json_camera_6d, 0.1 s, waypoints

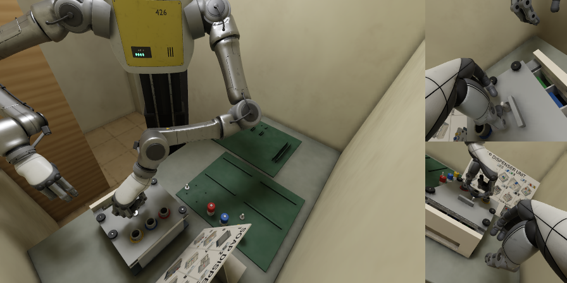R -459 159 626, 16 74 66, 75 34 -57, 33, tips 15 26 134, 25 76 135, 6 75 135, -11 43 71. L -254 213 628, -5 74 67, 63 -50 60, 9, tips 17 -33 122, 18 -69 124, 7 -47 80, -11 -43 72. Base. Camera 752, 6 -74 -67
{"right": {"position": [-0.459, 0.159, 0.626], "rotation": [0.642, -0.585, 0.495, 0.749, 0.343, -0.566], "gripper": 0.033, "thumb": [0.015, 0.026, 0.134], "index": [0.025, 0.076, 0.135], "middle": [0.006, 0.075, 0.135], "ring": [-0.011, 0.043, 0.071]}, "left": {"position": [-0.254, 0.213, 0.628], "rotation": [-0.776, -0.451, 0.441, 0.628, -0.499, 0.597], "gripper": 0.009, "thumb": [0.017, -0.033, 0.122], "index": [0.018, -0.069, 0.124], "middle": [0.007, -0.047, 0.080], "ring": [-0.011, -0.043, 0.072]}, "base": [0.000, 0.000, 0.000]}

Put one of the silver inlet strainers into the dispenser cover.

{"right": {"position": [-0.459, 0.159, 0.626], "rotation": [0.645, -0.583, 0.494, 0.747, 0.344, -0.569], "gripper": 0.034, "thumb": [0.014, 0.026, 0.134], "index": [0.025, 0.076, 0.135], "middle": [0.006, 0.075, 0.135], "ring": [-0.011, 0.044, 0.071]}, "left": {"position": [-0.255, 0.230, 0.643], "rotation": [-0.776, -0.451, 0.441, 0.629, -0.498, 0.597], "gripper": 0.009, "thumb": [0.017, -0.034, 0.122], "index": [0.018, -0.069, 0.124], "middle": [0.007, -0.047, 0.080], "ring": [-0.011, -0.043, 0.072]}, "base": [0.000, 0.000, 0.000]}
